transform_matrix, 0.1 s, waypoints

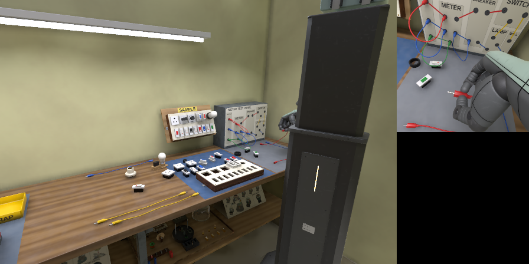R 349 314 176, -41 8 -91, 45 89 -13, 0, tips 23 41 129, 25 66 130, 8 54 76, -13 52 67. Base. Camera -1071 -144 551, 74 62 -26, 65 -76 0
matrix: -0.792 0.448 -0.415 0.349 0.458 0.885 0.082 0.314 0.404 -0.125 -0.906 0.176; gripper: 0.000; thumb: 0.023 0.041 0.129; index: 0.025 0.066 0.130; middle: 0.008 0.054 0.076; ring: -0.013 0.052 0.067
base: 0.000 0.000 0.000

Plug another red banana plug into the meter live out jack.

matrix: -0.642 0.657 -0.395 0.347 0.651 0.739 0.170 0.353 0.404 -0.148 -0.903 0.191; thumb: 0.023 0.049 0.125; index: 0.026 0.059 0.127; ring: -0.013 0.051 0.067
